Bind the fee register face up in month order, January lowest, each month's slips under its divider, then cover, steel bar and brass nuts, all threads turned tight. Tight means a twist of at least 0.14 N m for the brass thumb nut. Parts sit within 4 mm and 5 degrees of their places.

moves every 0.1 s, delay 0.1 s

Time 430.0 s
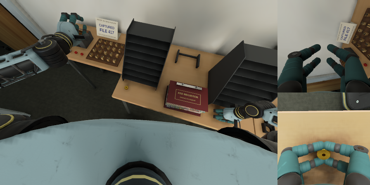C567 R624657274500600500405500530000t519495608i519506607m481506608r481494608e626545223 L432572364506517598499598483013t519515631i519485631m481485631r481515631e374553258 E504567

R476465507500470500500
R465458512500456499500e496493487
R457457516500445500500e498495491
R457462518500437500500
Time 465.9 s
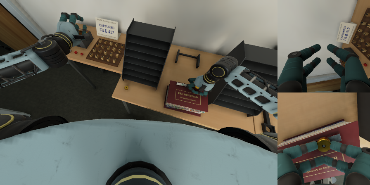C567 R583636310500600500583500445019t519483607i519518608m481505608r481495608e623571245 L432572364506517598499598483013t519515631i519485631m481485631r481515631e374553257 E504567

hold
Rt500505498i500492495m500493495r500507495
Rt500499500i500499500m500501500r500501500
Rt500498500i500502500m500502500r500498500
Rt500496500i500504500m500504500r500496500
Rt500493502i500507502m500514499r500485499
Rt500492503i500508503m500516500r500483500
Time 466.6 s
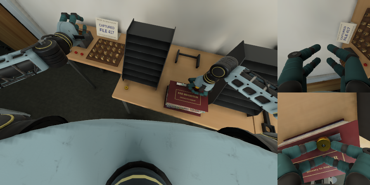C567 R583635310500600500583500444024t518480608i519520609m481508609r481493609e623571246 L432572364506517598499598483013t519515631i519485631m481485631r481515631e374553257 E504567

Rt500495501i500504501m500514500
Rt500500499i500500499
R500496499
R500490499500498500500
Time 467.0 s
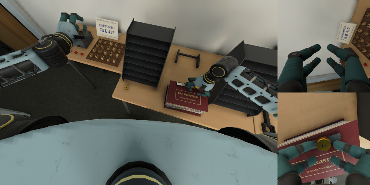C567 R583635310500600500583500444035t518475609i519525610m481523609r481477609e623571246 L432572364506517598499598483013t519515631i519485631m481485631r481515631e374553257 E504567

R500479499500488500500
R500467499500472500500
R500462499500455500500
R500466499500442500500
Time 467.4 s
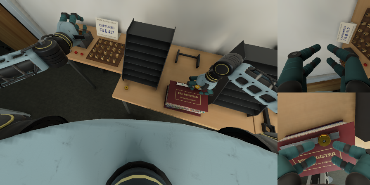C567 R583629310500600500589500455033t518476609i519524609m481524609r481476609e624568246 L432572364506517598499598483013t519515631i519485631m481485631r481515631e374553257 E504567

R500475499500435500500
R500484499500432500500
R500490499499432500500
R500493499499434500500
